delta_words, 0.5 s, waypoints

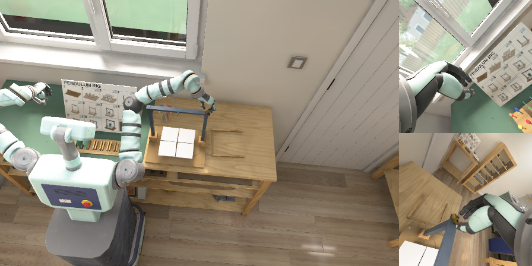R 118 1122 859, -1 100 1, 94 1 -34, 18, tips 12 24 105, 20 54 105, 5 54 106. L -630 1066 847, 1 99 17, -7 17 -98, 15, tips 12 -25 104, 20 -53 105, 5 -53 105. Base. Camera 1486, 6 84 54, 100 -7 0

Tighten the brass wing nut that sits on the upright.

R right 1 up 1 near 2 ccw 62 tipright 1 close 1t500500500i500500500m500499500 L near 1 open 1t500500500m500499500 B500500500
